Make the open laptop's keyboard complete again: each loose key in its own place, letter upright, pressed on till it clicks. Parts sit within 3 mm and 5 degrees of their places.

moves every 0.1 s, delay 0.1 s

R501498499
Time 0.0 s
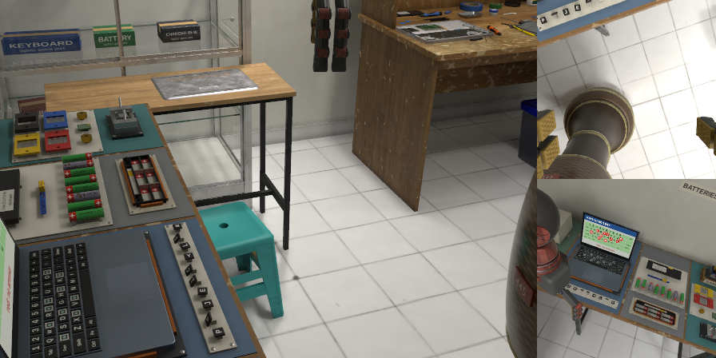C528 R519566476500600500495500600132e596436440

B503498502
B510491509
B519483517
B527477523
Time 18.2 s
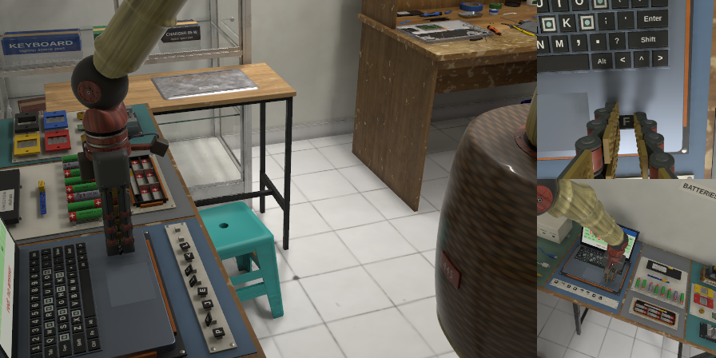C528 R436643468499600500468499595015e509498456

R503505500500500500510
R502504499500500500505
hold
R501502499
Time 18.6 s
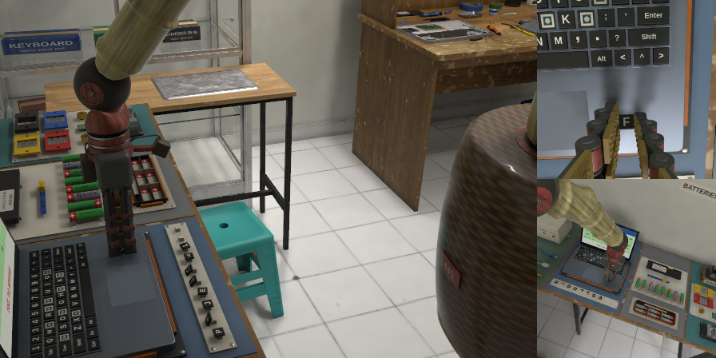C528 R437645468499600500468499595016e508499456

R501498500500500500500
hold
R502497499
R502497499
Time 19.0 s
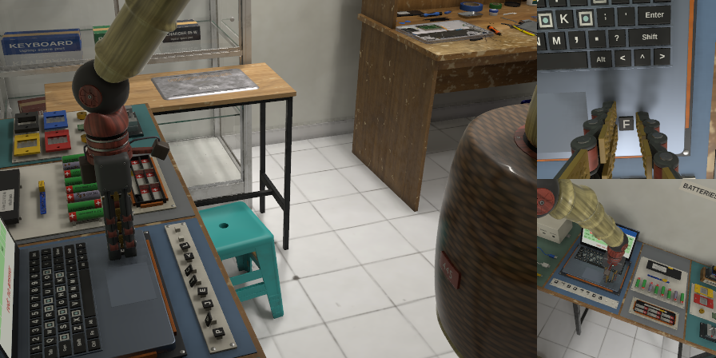C528 R436645468500600500467500595020e508499456

hold
hold
R502499500
R502500500
R502499500
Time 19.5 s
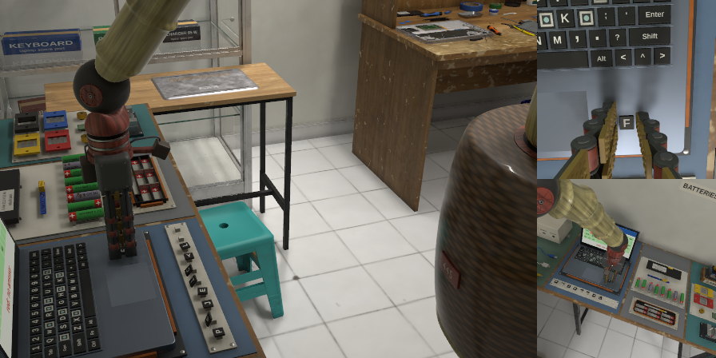C528 R437645468500600500467500595020e508499456

R502497500
R502498500
R501499499
hold
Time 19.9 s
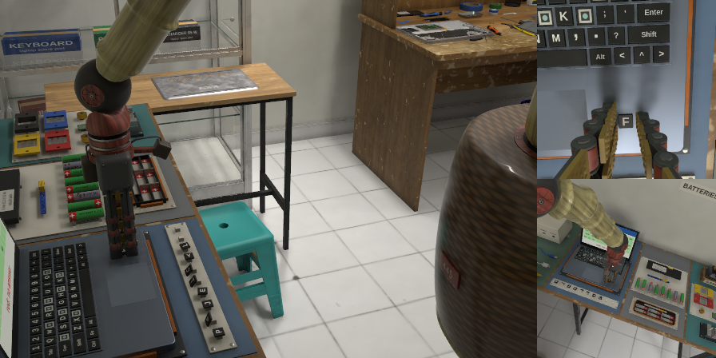C528 R437645468500600500467500595020e508499456

R501499499
R501499499500500500489
hold
hold
hold
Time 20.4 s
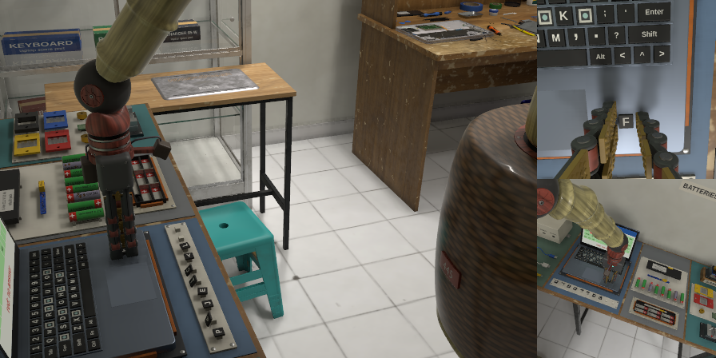C528 R437645468500600500467500595018e508499456

hold
hold
hold
R501499499500500500494
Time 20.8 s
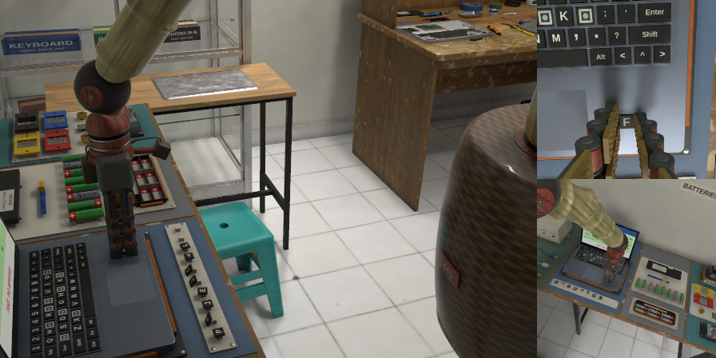C528 R437645468500600500467500595015e508499456

hold
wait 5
R498493492
R494487481
R488484464
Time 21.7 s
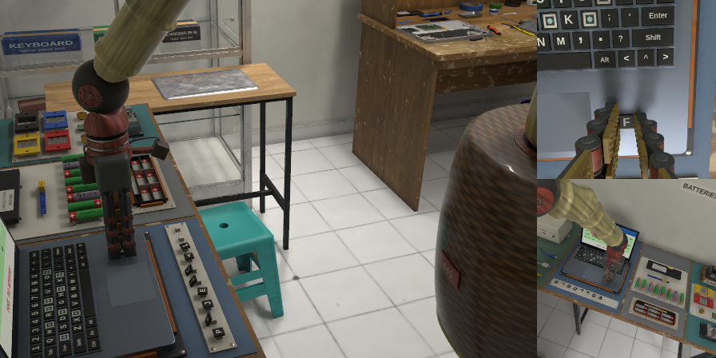C528 R435643465500600500467500595015e508498454

R483486449
R479490440
R479495439
R482500448
